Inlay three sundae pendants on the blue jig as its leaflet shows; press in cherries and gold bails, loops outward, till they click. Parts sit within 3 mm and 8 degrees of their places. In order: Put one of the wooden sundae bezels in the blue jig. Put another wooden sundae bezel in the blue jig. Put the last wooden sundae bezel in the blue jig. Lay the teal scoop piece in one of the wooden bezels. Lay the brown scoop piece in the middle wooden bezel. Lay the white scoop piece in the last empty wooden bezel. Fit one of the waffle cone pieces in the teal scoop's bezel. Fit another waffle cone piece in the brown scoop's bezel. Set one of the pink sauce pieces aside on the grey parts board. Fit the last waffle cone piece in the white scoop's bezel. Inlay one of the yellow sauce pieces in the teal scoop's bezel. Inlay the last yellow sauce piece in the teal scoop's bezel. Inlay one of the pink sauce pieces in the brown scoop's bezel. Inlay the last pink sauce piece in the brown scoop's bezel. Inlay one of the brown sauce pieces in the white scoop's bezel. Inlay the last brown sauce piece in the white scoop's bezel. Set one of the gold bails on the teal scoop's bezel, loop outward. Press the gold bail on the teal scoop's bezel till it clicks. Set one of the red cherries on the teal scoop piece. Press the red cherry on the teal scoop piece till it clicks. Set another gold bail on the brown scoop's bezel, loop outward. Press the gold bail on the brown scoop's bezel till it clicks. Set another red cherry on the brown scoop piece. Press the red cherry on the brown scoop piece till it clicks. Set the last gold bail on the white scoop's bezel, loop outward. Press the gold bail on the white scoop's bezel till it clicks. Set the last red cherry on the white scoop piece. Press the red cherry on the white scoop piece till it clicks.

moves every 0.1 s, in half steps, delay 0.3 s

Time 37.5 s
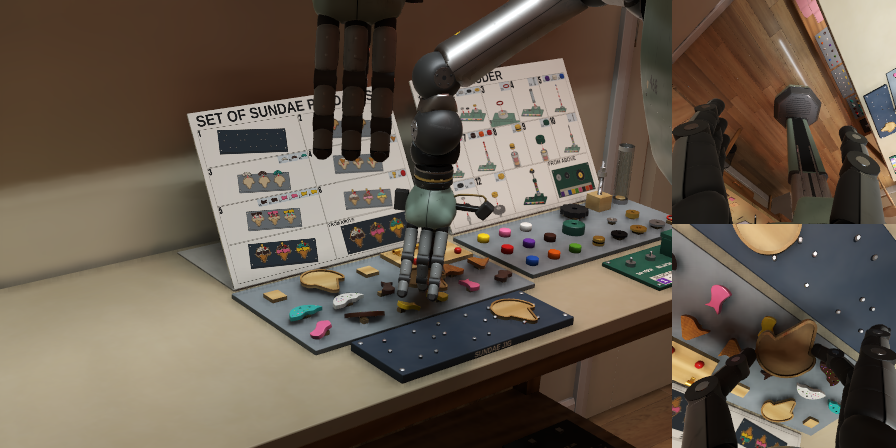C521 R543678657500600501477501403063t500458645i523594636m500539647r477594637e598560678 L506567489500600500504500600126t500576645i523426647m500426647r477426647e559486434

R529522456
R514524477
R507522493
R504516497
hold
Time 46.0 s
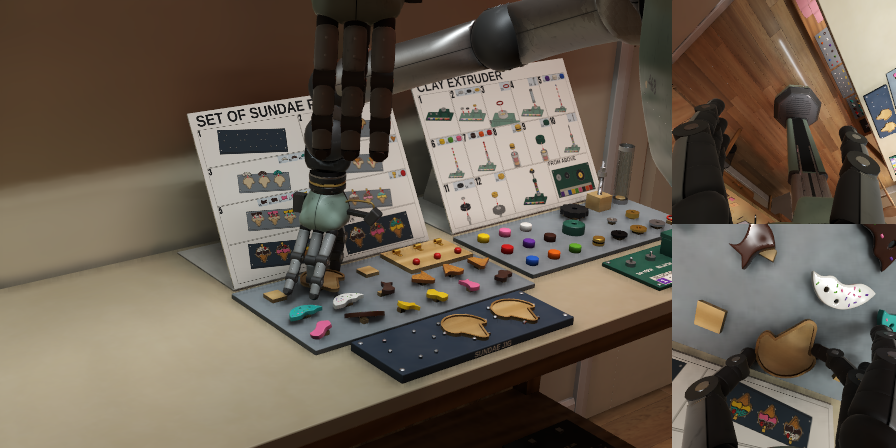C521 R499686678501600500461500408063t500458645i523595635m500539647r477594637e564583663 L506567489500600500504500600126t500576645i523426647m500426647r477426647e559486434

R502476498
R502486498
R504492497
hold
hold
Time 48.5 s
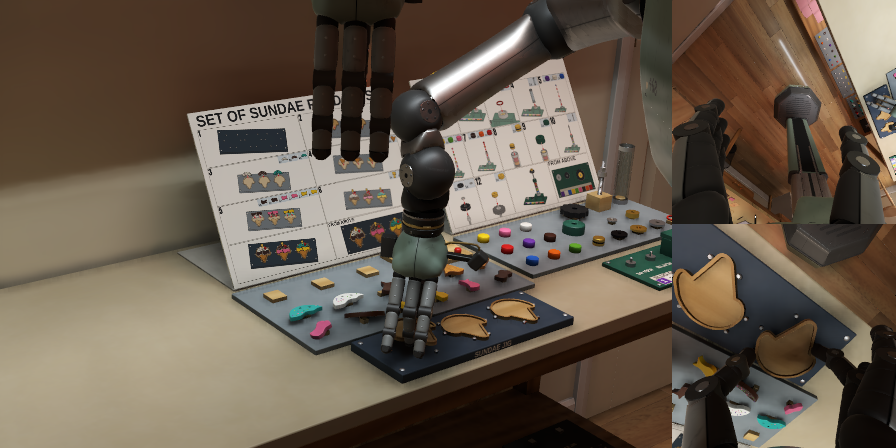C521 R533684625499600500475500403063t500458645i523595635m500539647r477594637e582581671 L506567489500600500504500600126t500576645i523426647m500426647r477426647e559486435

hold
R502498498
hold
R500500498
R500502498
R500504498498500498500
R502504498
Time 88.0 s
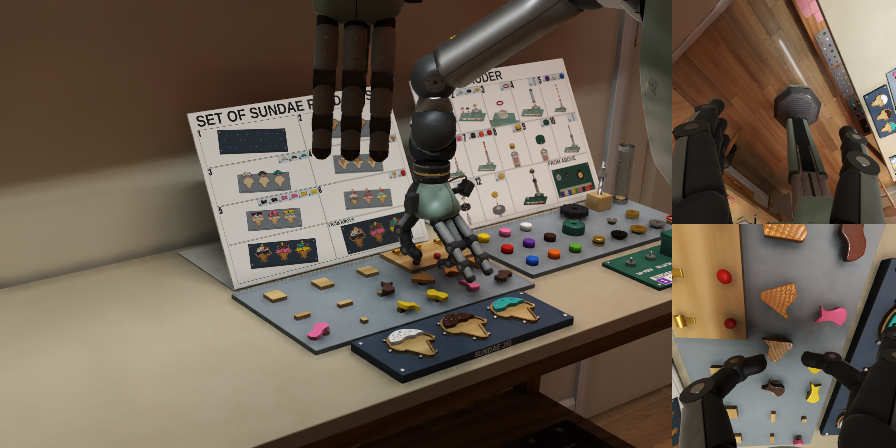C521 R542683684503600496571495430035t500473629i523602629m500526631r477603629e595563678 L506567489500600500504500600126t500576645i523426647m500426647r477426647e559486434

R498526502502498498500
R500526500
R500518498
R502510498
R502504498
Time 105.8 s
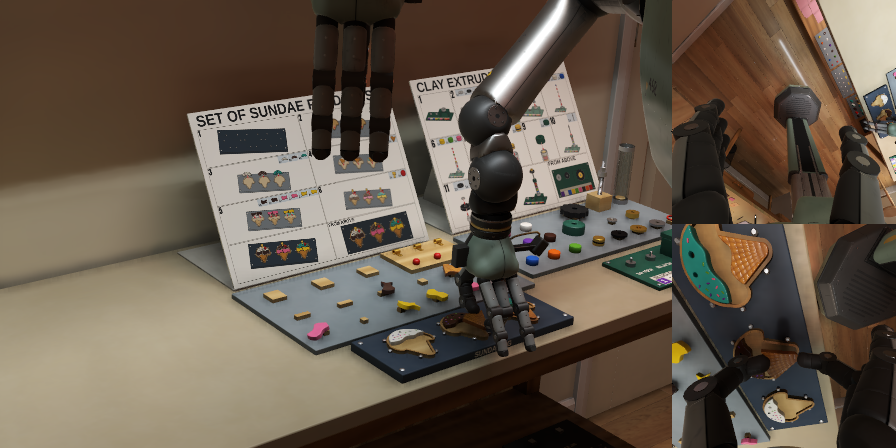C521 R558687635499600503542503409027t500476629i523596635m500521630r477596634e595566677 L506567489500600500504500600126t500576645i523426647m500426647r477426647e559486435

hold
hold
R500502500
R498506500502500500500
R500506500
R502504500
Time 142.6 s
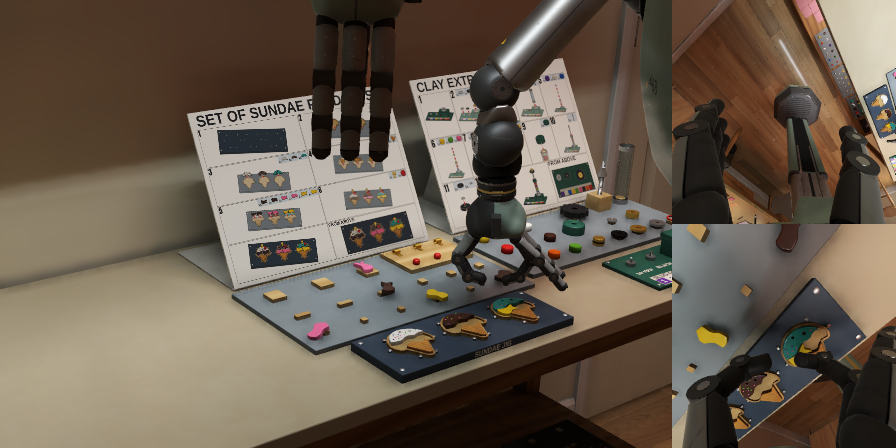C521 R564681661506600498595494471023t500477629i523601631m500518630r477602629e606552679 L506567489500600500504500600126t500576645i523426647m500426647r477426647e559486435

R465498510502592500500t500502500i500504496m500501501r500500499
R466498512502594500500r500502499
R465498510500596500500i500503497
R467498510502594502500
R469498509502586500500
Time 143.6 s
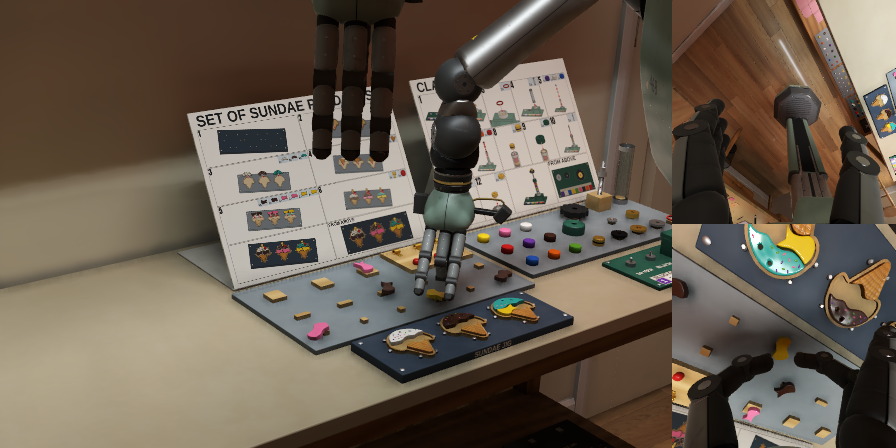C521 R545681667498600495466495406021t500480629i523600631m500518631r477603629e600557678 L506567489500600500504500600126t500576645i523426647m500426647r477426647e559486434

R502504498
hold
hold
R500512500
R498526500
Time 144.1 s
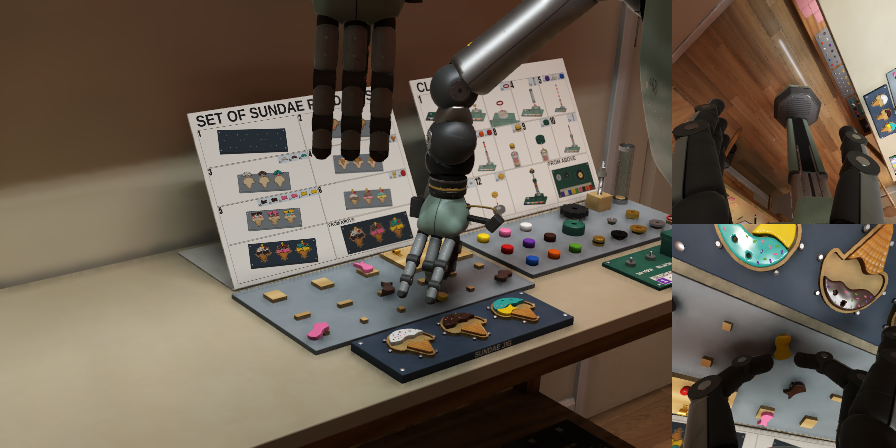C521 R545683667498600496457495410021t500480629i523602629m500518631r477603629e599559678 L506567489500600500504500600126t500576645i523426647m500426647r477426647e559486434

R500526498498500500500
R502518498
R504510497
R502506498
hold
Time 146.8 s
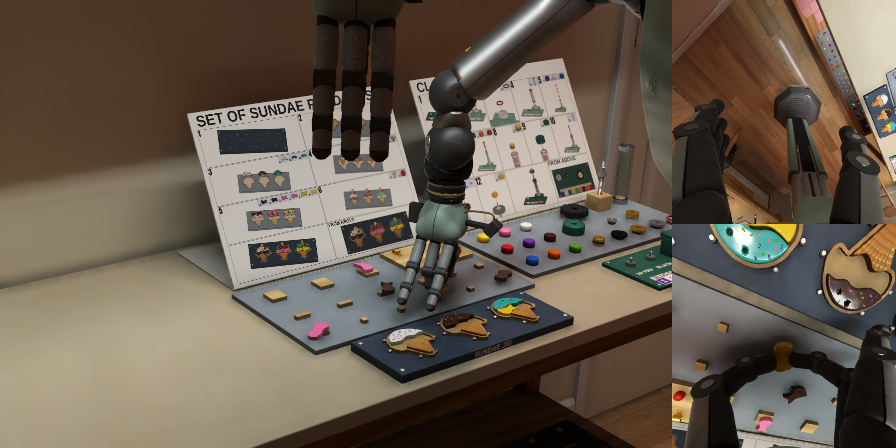C521 R544684667498600495457495410012t500483629i523595636m500512631r477597634e599559678 L506567489500600500504500600126t500576645i523426647m500426647r477426647e559486434

R502494500
R504488497
R510486496502492500500
R521488492502478502500
R540492487502456502500
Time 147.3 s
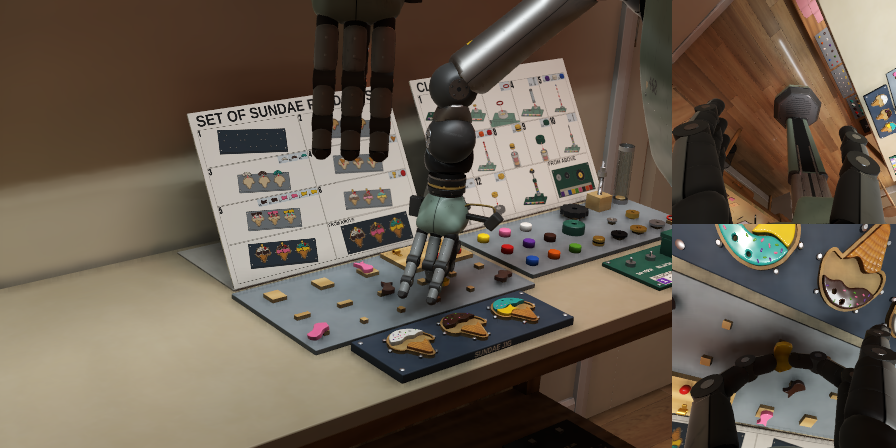C521 R544682667498600495457494410012t500483629i523595636m500512631r477597634e600558678 L506567489500600500504500600126t500576645i523426647m500426647r477426647e559486434

R558496484504438499500
R568498480504426501500
R577498479502416502500e533472500
R579498478502414502500e534472498
R573498477503416504500e530472497
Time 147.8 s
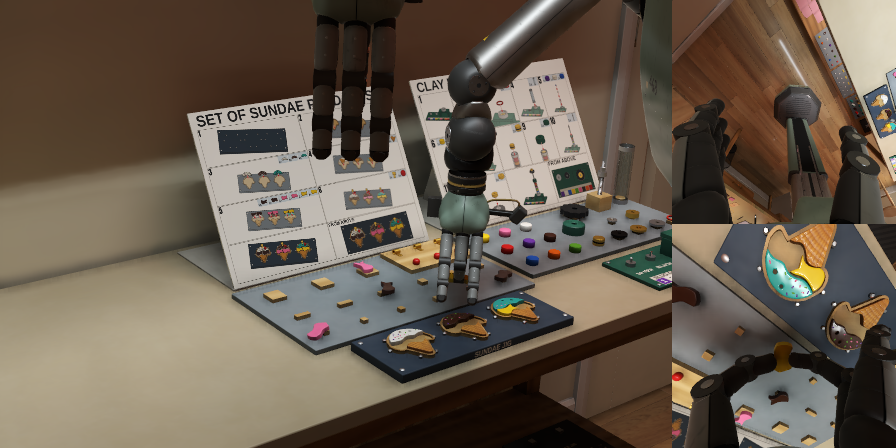C521 R556681664499600497501497400012t500483629i523595636m500512631r477597634e605552679 L506567489500600500504500600126t500576645i523426647m500426647r477426647e559486434

R568504480503426504500
R556510482503438504500
R539516489503458504500
R521518494500478502500
R510516496
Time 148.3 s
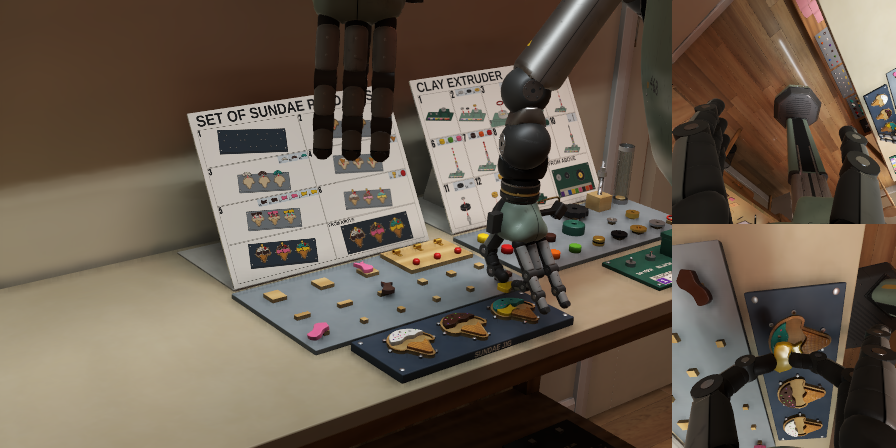C521 R573682660499600500563501423012t500483629i523595636m500512631r477597634e611546678 L506567489500600500504500600126t500576645i523426647m500426647r477426647e559486435

R504512497500498500500
R502506498
hold
hold
R502502498
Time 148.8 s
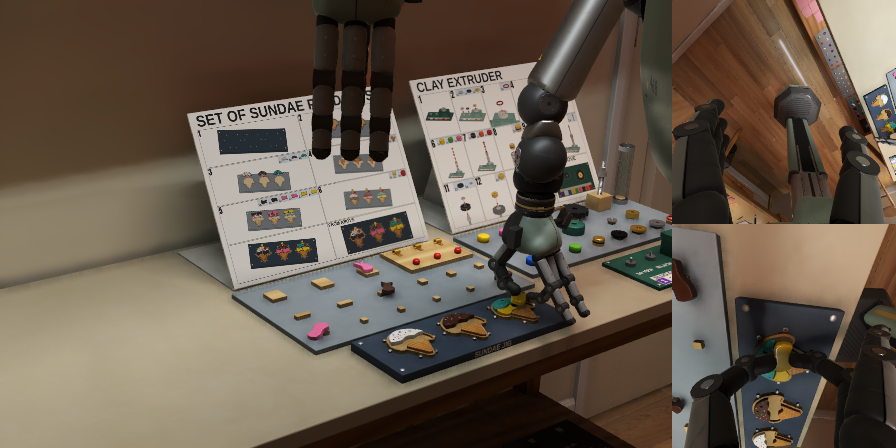C521 R577686659498600500575502433012t500483629i523595636m500512631r477597634e610547678 L506567489500600500504500600126t500576645i523426647m500426647r477426647e559486435

R504506497
R504506499500498500500
R502506500
R502506498
R502504498
R502502498
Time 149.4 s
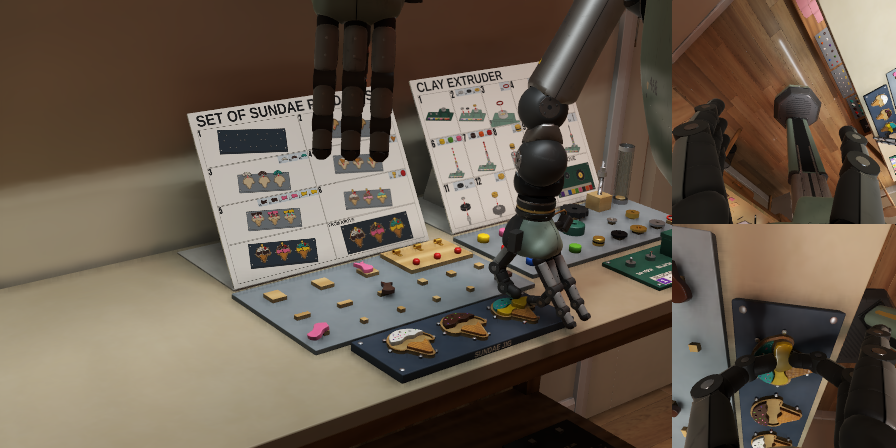C521 R578688659498600500575502434012t500483629i523595636m500512631r477597634e610548678 L506567489500600500504500600126t500576645i523426647m500426647r477426647e559486435

hold
hold
R502500498500506500500
R502500500500512500500t500501500i500504497r500502498
Ri500501499m500499500r500501499
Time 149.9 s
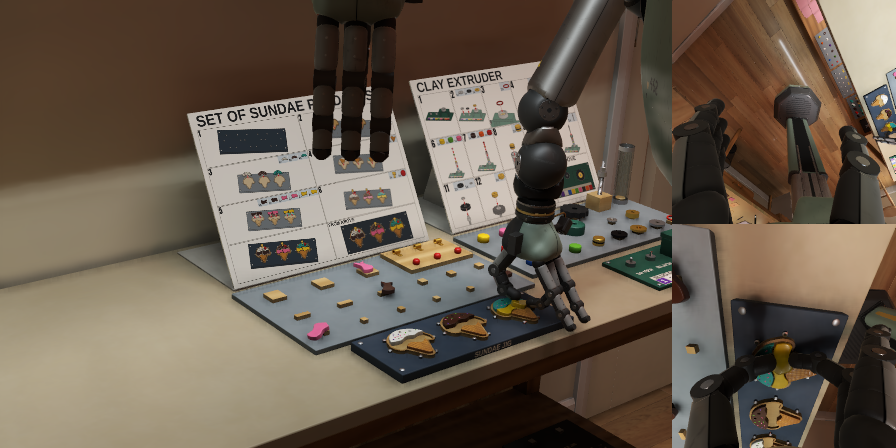C521 R578689659498600500575502434012t500483628i523595636m500512630r477597634e609549678 L506567489500600500504500600126t500576645i523426647m500426647r477426647e559486435

R502500498500504500500t500499500i500499500m500501500r500501500
Ri500499501r500501499
Rt500498500i500497502m500502500
hold
Rt500497500i500499501m500503500
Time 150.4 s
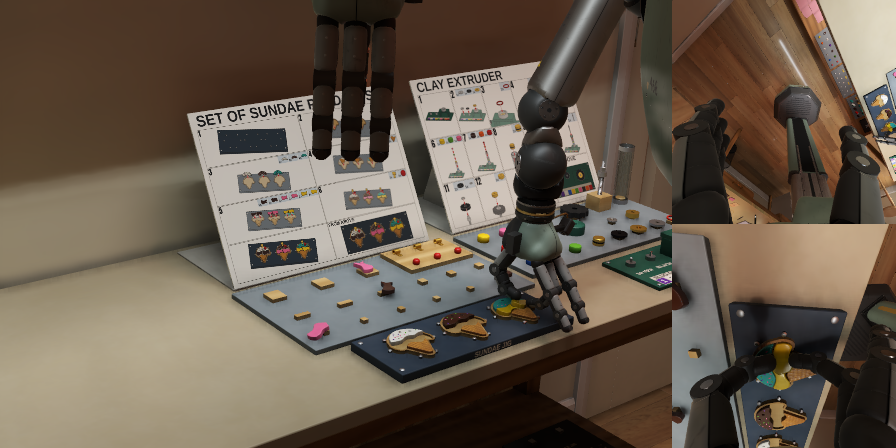C521 R578689659498600500571502430012t500482628i523595636m500513630r477596635e609549678 L506567489500600500504500600126t500576645i523426647m500426647r477426647e559486435

Rt500497501i500500501
Rt500497501m500503501
R504492497t500497501i500501500
R505486493i500503498
R508488486495500493500t500500501i500504497m500502500r500502499
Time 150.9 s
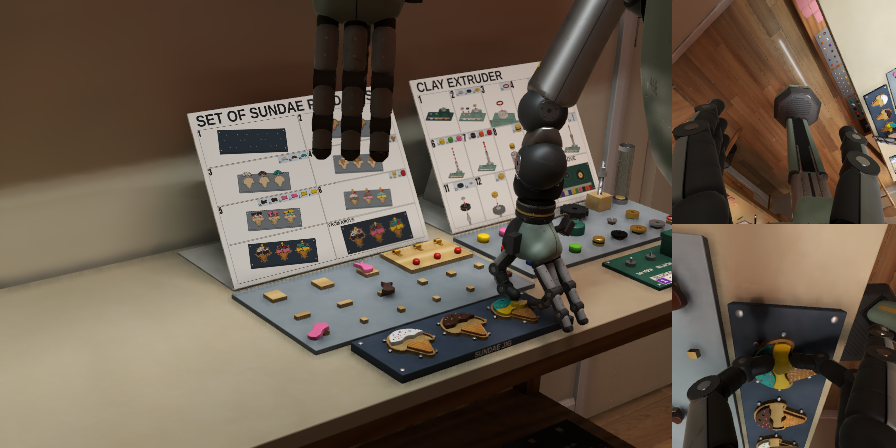C521 R578689659498600500571502430017t500480628i523592638m500515630r477597634e609549678 L506567489500600500504500600126t500576645i523426647m500426647r477426647e559486435

R511494482489502486500t500502500i500505496m500501500r500504497
R508502486i500505496r500504496
R505510495497500496500t500502500i500505496r500503497
R504512497i500504496r500502498
R506514497
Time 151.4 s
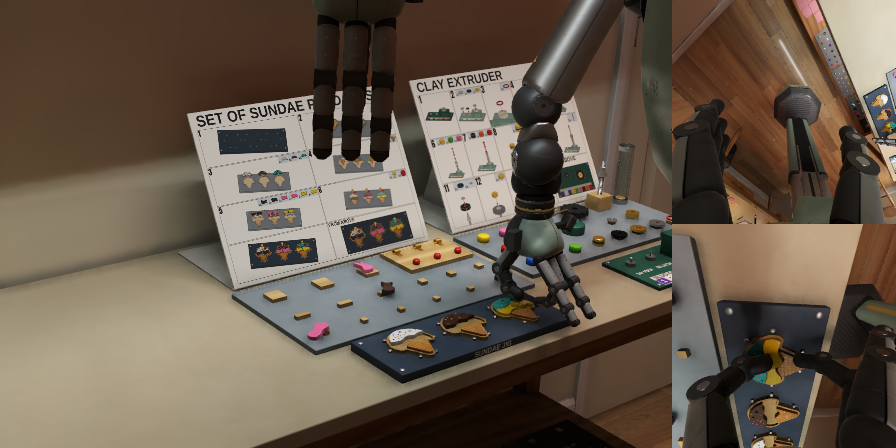C521 R579687656504600495570494429019t500480628i523598633m500517631r477600631e609549678 L506567489500600500504500600126t500576645i523426647m500426647r477426647e559486435

Ri500502498
Rt500499504i500504496
R507510495i500504496r500504497
Rt500498505
Rt500498506r500502498
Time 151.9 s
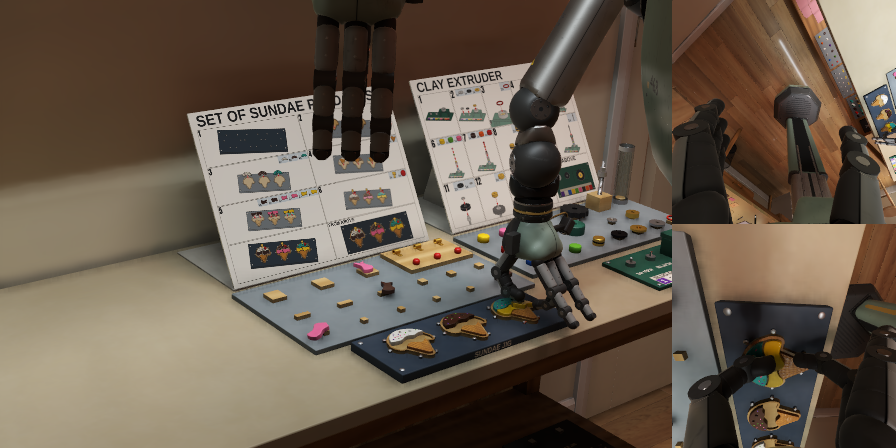C521 R579688656504600496570494429017t500482625i523599633m500517631r477599632e608550678 L506567489500600500504500600126t500576645i523426647m500426647r477426647e559486435

Rt500497507i500503498
R509510494
R512512498t500496507i500504497
R512512498t500495507
R510512496t500495508
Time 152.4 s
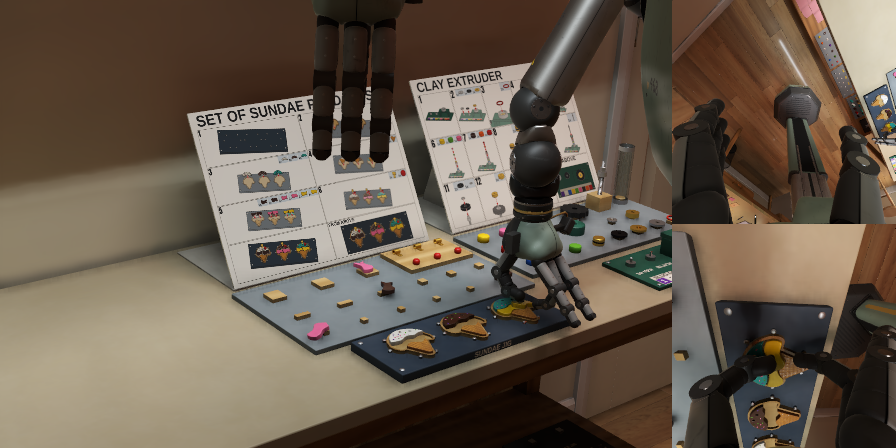C521 R579688656503600496570495429017t500483627i523600632m500517631r477602630e609549678 L506567489500600500504500600126t500576645i523426647m500426647r477426647e559486435

R505512493t500494508
Rt500493508
hold
Rt500492508
hold
R503514495t500491508
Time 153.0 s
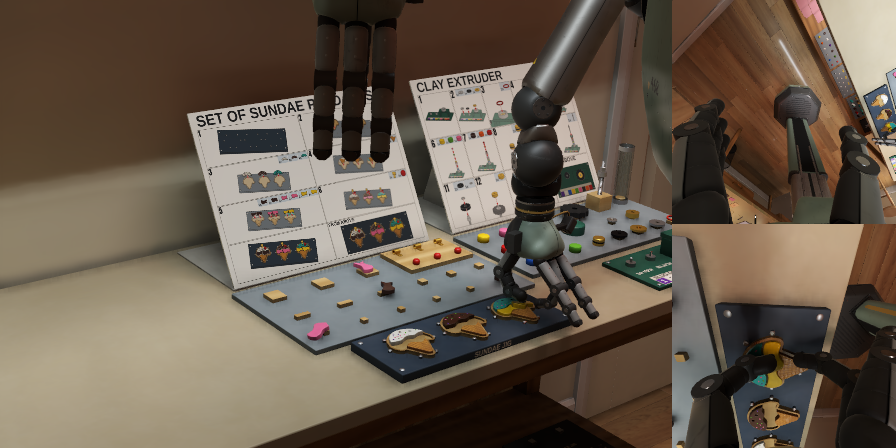C521 R579688657504600496570495429016t500483628i523601631m500517631r477602630e609549678 L506567489500600500504500600126t500576645i523426647m500426647r477426647e559486435

R504514497
R502514500
R500514500t500490508
R498514498
R497514496t500489509
R495514495t500488509
R496514490
R498514488
R502514487t500487508
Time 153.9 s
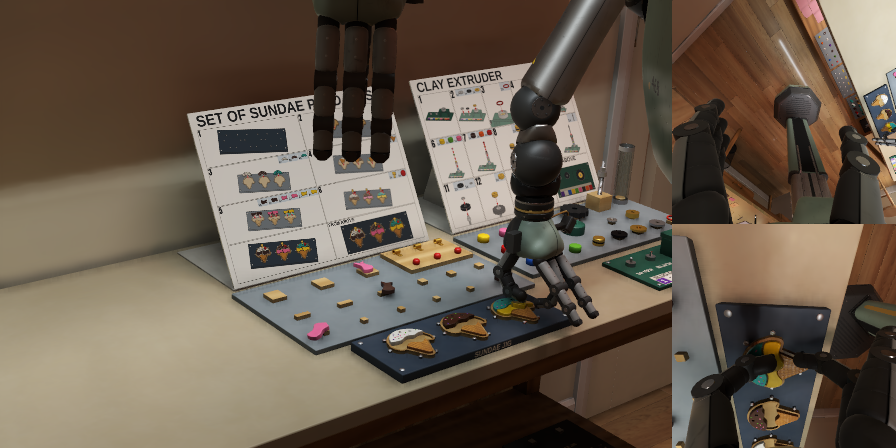C521 R579688657504600496570494429016t500483628i523601631m500517631r477602630e609549678 L506567489500600500504500600126t500576645i523426647m500426647r477426647e559486435

R504516489
R507516491t500488508
R508512497t500494504
R508512501t500495505
R509512503t500496504
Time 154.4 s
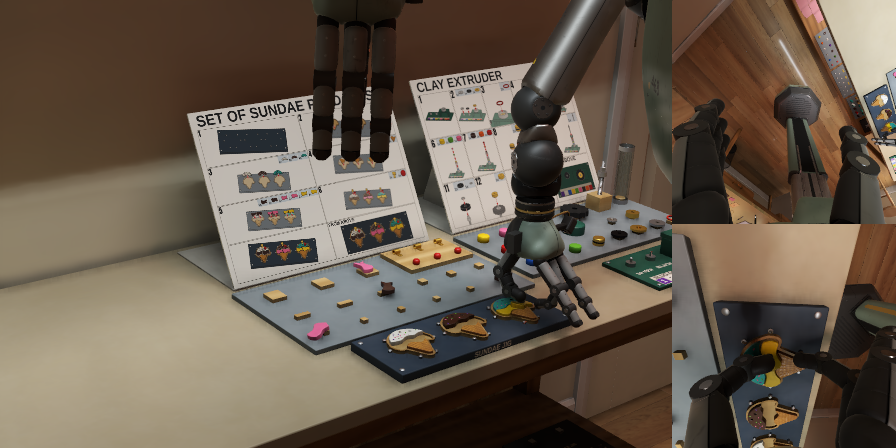C521 R579688655504600496570494429021t500479630i523601631m500517631r477602630e608550678 L506567489500600500504500600126t500576645i523426647m500426647r477426647e559486435

R509512505t500496504
R507512507t500497504
R505510503
R502510500t500497504
R502510500
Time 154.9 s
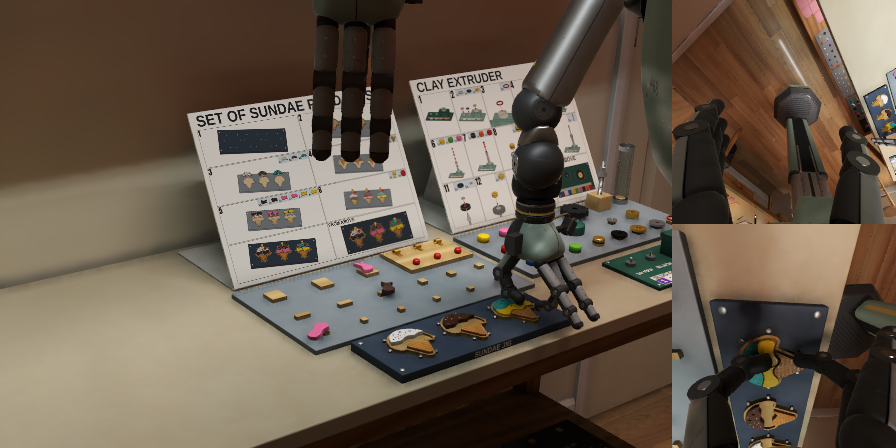C521 R580688656504600496571495429021t500479630i523601631m500517631r477602630e608550678 L506567489500600500504500600126t500576645i523426647m500426647r477426647e559486435

Rt500497504
Rt500497504
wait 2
R504502499t500497503
R504492499
R504478499
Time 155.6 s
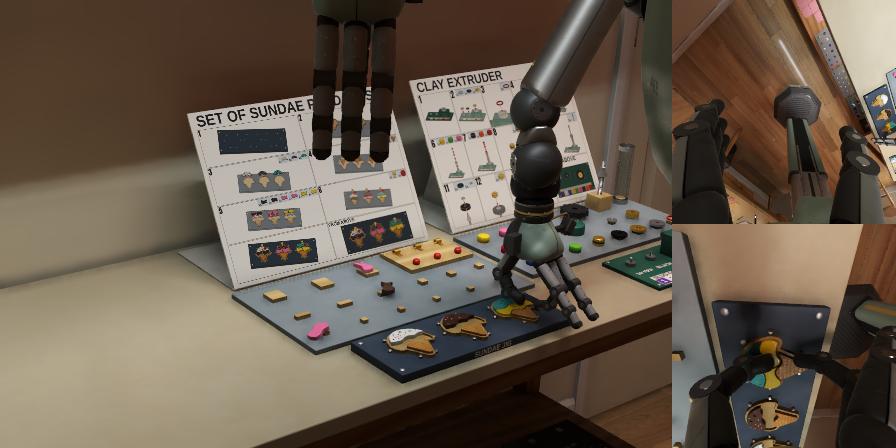C521 R579688656504600496570494429019t500481629i523601631m500517631r477602630e608550678 L506567489500600500504500600126t500576645i523426647m500426647r477426647e559486435

R502466498t500499500
R502476498t500502498i500502498
R502490498
Rt500502498
Ri500503497
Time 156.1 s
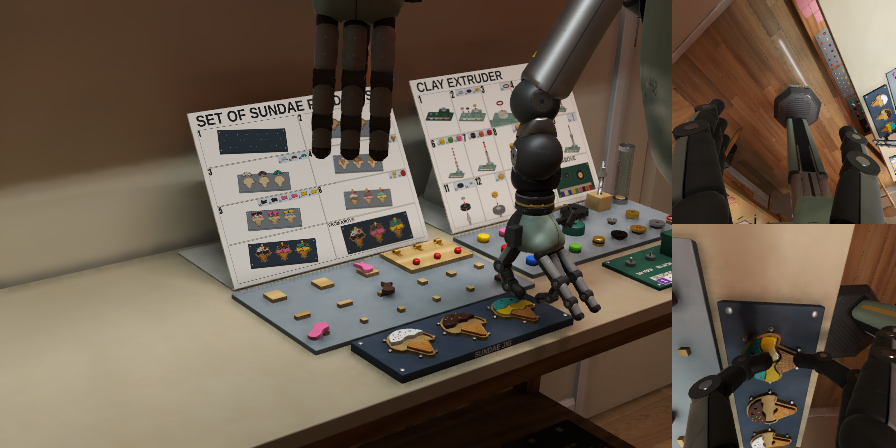C521 R579683656504600495570493429021t500478631i523601631m500517631r477602630e611546678 L506567489500600500504500600126t500576645i523426647m500426647r477426647e559486435

hold
hold
R504494497
R500488498t500498500m500502500
R489488506500502500500t500495500m500506500
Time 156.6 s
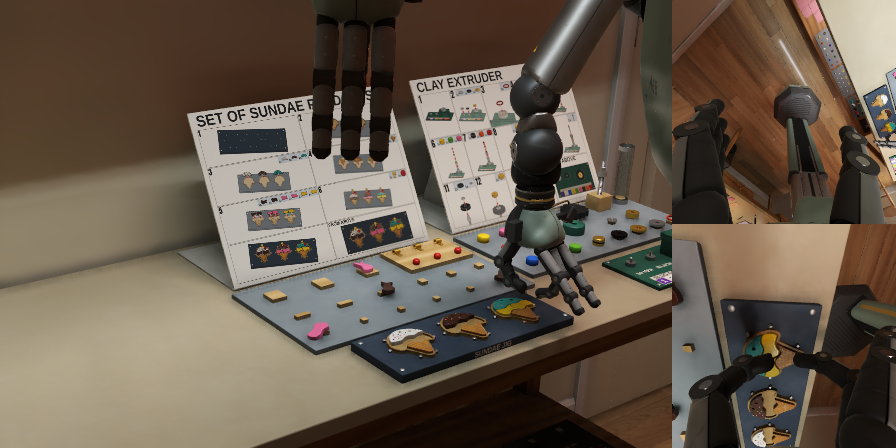C521 R579683656505600495570493429019t500481629i523600631m500517631r477602630e611546678 L506567489500600500504500600126t500576645i523426647m500426647r477426647e559486435

R472490515t500492500m500508500
R449494531500506498500
R425498545498508498500m500504500
R404500557498510498500
R391500563500512498500
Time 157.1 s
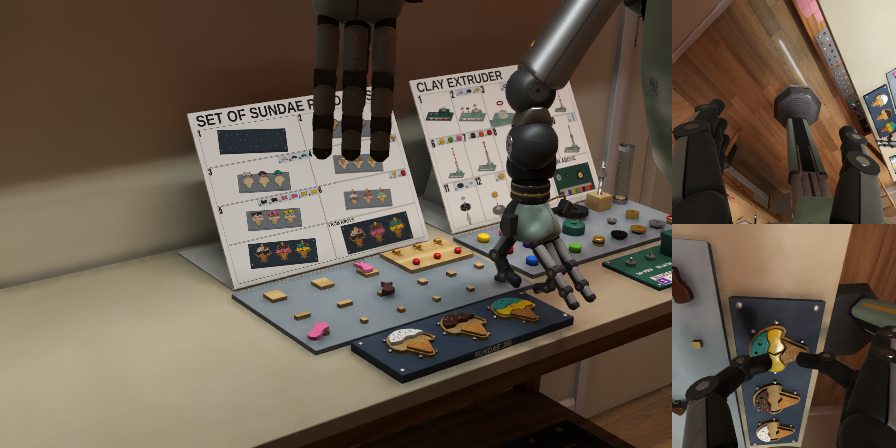C521 R575681658505600495569493428030t500476629i523600631m500523631r477602630e610546678 L506567489500600500504500600126t500576645i523426647m500426647r477426647e559486435

R387498564499514496500
R389498564498512498500
R389498564498512498500e419560488
R392498565500512498500
R393496563500512500500
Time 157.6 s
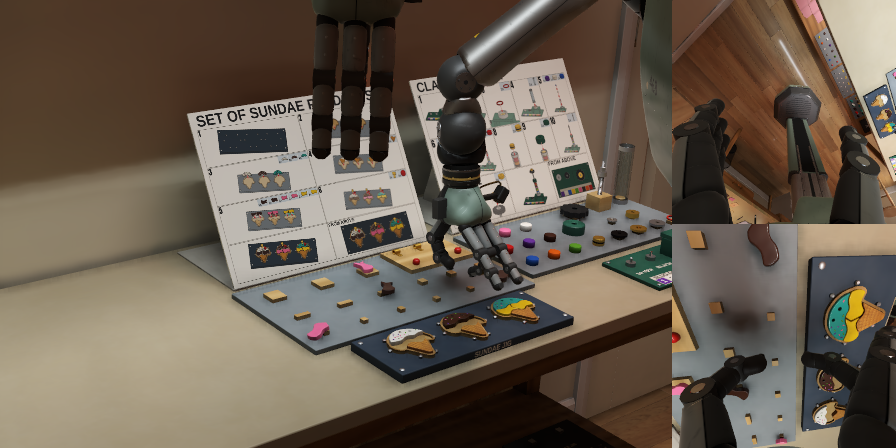C521 R550681673506599492562490422035t500472629i523600631m500526631r477602630e600557678 L506567489500600500504500600126t500576645i523426647m500426647r477426647e559486435

R414502553500510498500
R436504539500508498500
R460506525502506500500e425522464
R482508513e455512477
R495508505e478508488
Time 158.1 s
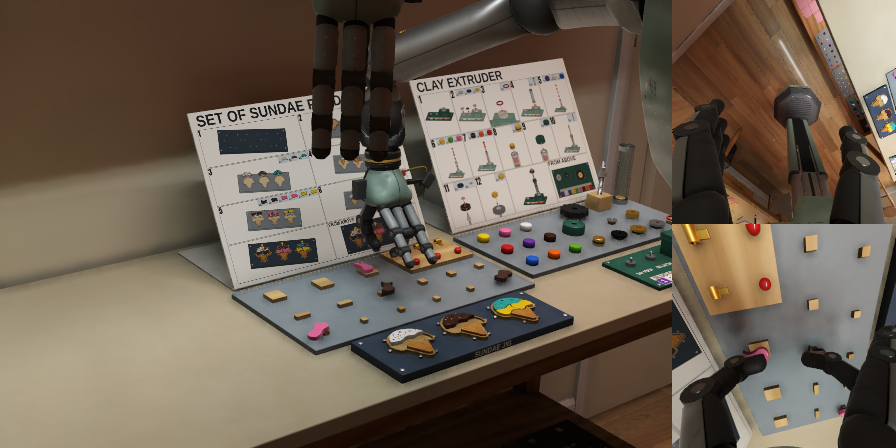C521 R521681689507599488553486416036t500472629i523600631m500526631r477602630e575572671 L505567489500600500504500600126t500576645i523426647m500426647r477426647e559486434

hold
hold
hold
hold
R504514497500498500500
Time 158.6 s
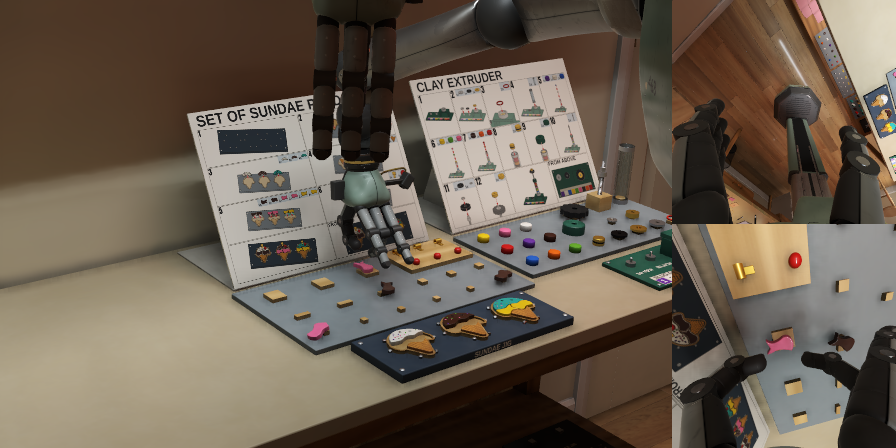C521 R515683693507599488551486415036t500472629i523600631m500526631r477602630e565576666 L506567489500600500504500600126t500576645i523426647m500426647r477426647e559486434

R506528497500496500500
R506526497
R502518498
R502510498
R504504497
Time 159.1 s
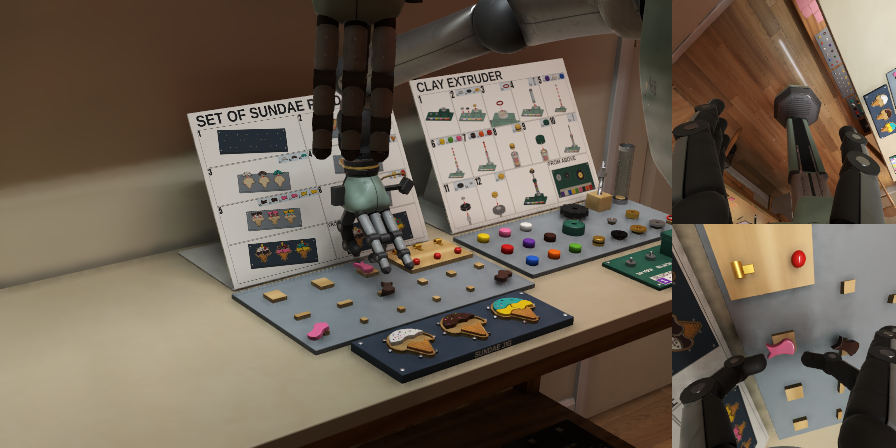C521 R516687692508599488552486416036t500472629i523600631m500526631r477602630e563578664 L506567489500600500504500600126t500576645i523426647m500426647r477426647e559486434

R504500497
hold
hold
Rt500503500i500502498m500498500
Rt500507500m500495500
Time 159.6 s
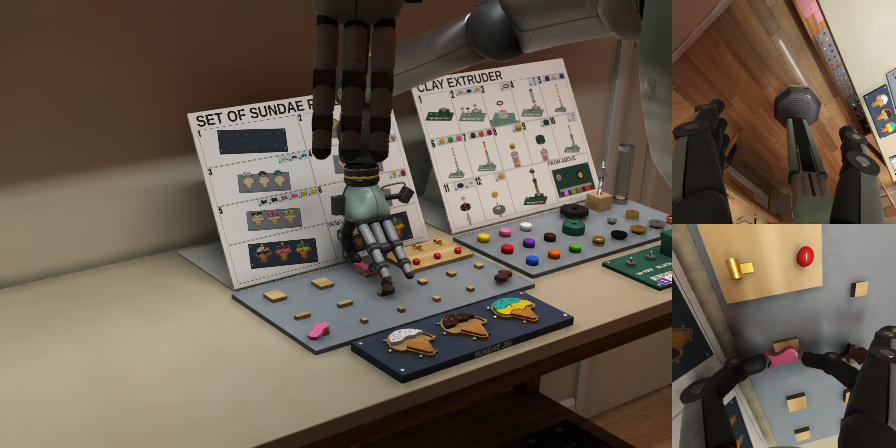C521 R516690693507599488552486416036t500472629i523600631m500526631r477602630e562580663 L506567489500600500504500600126t500576645i523426647m500426647r477426647e559486434

Rt500506500
Rm500495500
Rt500498500m500499500
Rt500498499i500502498m500498499r500499501
Ri500501499r500497503
Rt500500499i500501499m500498499r500496503
